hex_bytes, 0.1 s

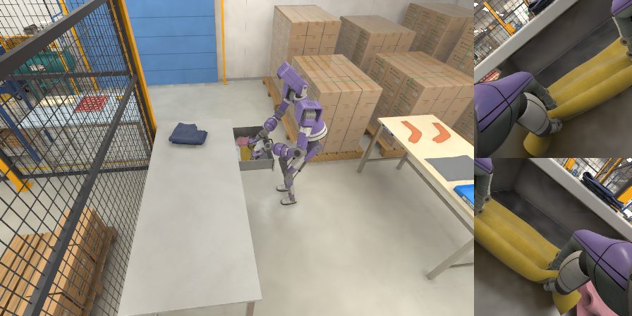R 150 1591 1875, -13 99 -2, -98 -13 -15, 7, tips 13 30 126, 21 52 126, 4 53 125, -12 52 122. L 172 1591 1701, -14 99 -1, 99 14 7, 9, tips 16 -34 124, 21 -58 125, 4 -59 125, -12 -56 122. Base. Camera 2262, 0 68 74, 100 -1 0

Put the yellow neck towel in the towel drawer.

8107B57EC8368127FCEA18027C58008008437F180B85A8018008467FF7FD8427EC7B980E7FECB780284F7FE7FF7AB7F57F37B07F48007CC809800800800
